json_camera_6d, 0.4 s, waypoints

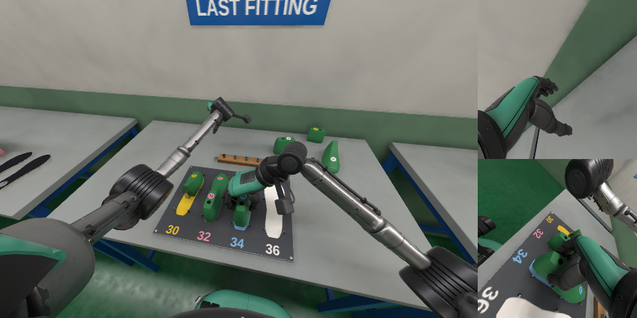R 7 138 463, 1 72 69, -99 -9 10, 36, tips 16 19 124, 21 70 126, 4 69 126, -12 68 122, -28 66 109. L -107 -170 739, -37 42 83, -4 88 -46, 85, tips 15 3 125, 21 -97 125, 4 -97 125, -12 -97 122, -28 -97 105. Base. Camera 1354, -1 -72 -69
{"right": {"position": [0.007, 0.138, 0.463], "rotation": [-0.133, 0.687, -0.714, -0.991, -0.087, 0.102], "gripper": 0.036, "thumb": [0.016, 0.019, 0.124], "index": [0.021, 0.070, 0.126], "middle": [0.004, 0.069, 0.126], "ring": [-0.012, 0.068, 0.122], "little": [-0.028, 0.066, 0.109]}, "left": {"position": [-0.107, -0.170, 0.739], "rotation": [0.929, 0.206, 0.307, -0.043, 0.885, -0.464], "gripper": 0.085, "thumb": [0.015, 0.003, 0.125], "index": [0.021, -0.097, 0.125], "middle": [0.004, -0.097, 0.125], "ring": [-0.012, -0.097, 0.122], "little": [-0.028, -0.097, 0.105]}, "base": [0.000, 0.000, 0.000]}

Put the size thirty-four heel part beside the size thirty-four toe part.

{"right": {"position": [0.007, 0.145, 0.471], "rotation": [-0.134, 0.688, -0.713, -0.991, -0.087, 0.102], "gripper": 0.021, "thumb": [0.016, 0.049, 0.116], "index": [0.020, 0.053, 0.120], "middle": [0.004, 0.061, 0.123], "ring": [-0.012, 0.063, 0.120], "little": [-0.028, 0.065, 0.109]}, "left": {"position": [-0.107, -0.170, 0.739], "rotation": [0.929, 0.206, 0.307, -0.043, 0.885, -0.464], "gripper": 0.085, "thumb": [0.015, 0.004, 0.125], "index": [0.021, -0.097, 0.125], "middle": [0.004, -0.097, 0.125], "ring": [-0.012, -0.097, 0.122], "little": [-0.028, -0.098, 0.106]}, "base": [0.000, 0.000, 0.000]}
